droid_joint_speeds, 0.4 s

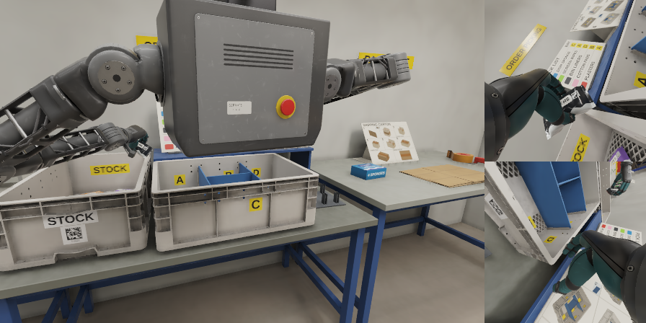R joints 17 99 -32 112 111 -36 -96, 495 -447 293, 59 -26 -76, 8 96 -27, 70, tips 15 4 125, 24 89 125, 6 90 126, -10 40 66. L joints 13 59 -32 121 3 -19 23, 571 206 297, 77 -5 -64, -44 68 -58, 33, tips 16 -21 125, 21 -70 125, 4 -69 125, -13 -65 122. Torso joints 387. Base. Camera -525 239 497, 88 -41 -25, -42 -91 1

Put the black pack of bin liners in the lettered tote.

[0.00, 0.01, 0.00, 0.00, 0.01, 0.00, 0.00, 0.27, 0.000, 0.000, 0.000, 0.000, 0.000, 0.000, 0.000, 0.000, 0.000, 0.000, 0.000, 0.000, 0.13, -0.40, -0.31, 0.02, -0.19, 0.06, -0.02, 0.81, 0.000, 0.000, 0.000, 0.000, 0.000, 0.000, 0.000, 0.000, 0.000, 0.000, 0.000, 0.000, -0.002, 0.000, 0.000, 0.000]
